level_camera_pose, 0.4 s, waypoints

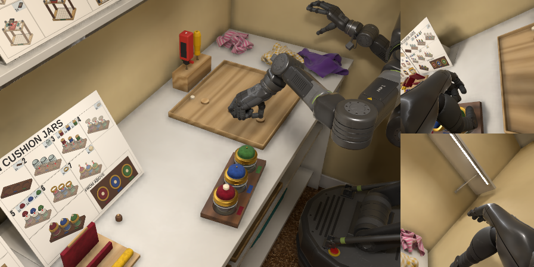R 467 842 1788, -70 41 59, -43 -90 11, 96, tips 15 -12 123, 21 106 124, 4 106 125, -13 107 122, -28 104 102. L 141 885 1172, 0 100 0, 100 0 1, 16, tips 17 -25 106, 17 -69 108, 6 -44 74, -9 -40 66, -22 -39 59. Base. Camera 1025, 0 63 78, 100 0 0
R617710697430541559457410511096t500500500i500500500m500500500r500500500l500500500 L535721543500600500600500501016t500500500i500500500m500500500r500500500l500500500 B500500500

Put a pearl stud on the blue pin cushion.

R617711697430541559457410511096 L546721579500600500600500495016
